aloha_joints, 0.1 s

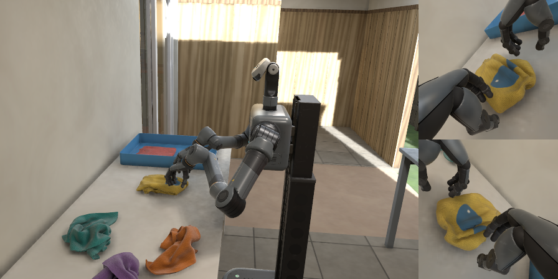R joints 5 50 -38 139 13 -72 44, 456 -130 872, 9 2 -100, 95 30 9, 36, tips 17 22 123, 26 74 125, 6 76 124, -15 74 121. L joints 23 45 -54 133 15 -73 49, 459 34 869, 7 -3 -100, -89 45 -8, 35, tips 17 -22 123, 26 -73 124, 6 -75 124, -15 -74 121. Torso joints 625. Base. Camera 187 1628 1605, 8 -95 -30, -100 -9 3
[0.406, 0.789, -0.945, 2.325, 0.258, -1.279, 0.856, 0.37, 0.017, -0.022, 0.123, 0.026, -0.073, 0.124, 0.006, -0.075, 0.124, -0.015, -0.074, 0.121, 0.090, 0.875, -0.656, 2.430, 0.230, -1.261, 0.776, 0.37, 0.017, 0.022, 0.123, 0.026, 0.074, 0.125, 0.006, 0.076, 0.124, -0.015, 0.074, 0.121, 0.625, 0.000, 0.000, 0.000]

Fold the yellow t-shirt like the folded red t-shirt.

[0.388, 0.757, -0.985, 2.274, 0.173, -1.202, 0.860, 0.34, 0.017, -0.024, 0.123, 0.026, -0.070, 0.124, 0.006, -0.073, 0.124, -0.015, -0.073, 0.121, 0.073, 0.810, -0.722, 2.385, 0.085, -1.241, 0.840, 0.35, 0.017, 0.023, 0.123, 0.026, 0.072, 0.124, 0.006, 0.073, 0.124, -0.015, 0.072, 0.121, 0.625, 0.000, 0.000, 0.000]
